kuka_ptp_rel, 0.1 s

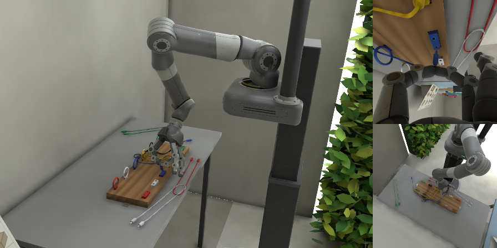R joints -32 74 -33 130 -34 -87 -64, 413 111 86, 15 55 -82, -96 26 0, 0, tips 0 -11 157, 30 94 176, 0 7 160, -30 95 176. Torso joints 975. Base. Camera -93 1482 851, 26 -89 -37, -95 -30 6

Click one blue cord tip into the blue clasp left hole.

PTP_REL {A1 0.23, A2 0.44, A3 0.22, A4 -0.34, A5 0.20, A6 -0.01, A7 -0.18}
GRIP(0.5)
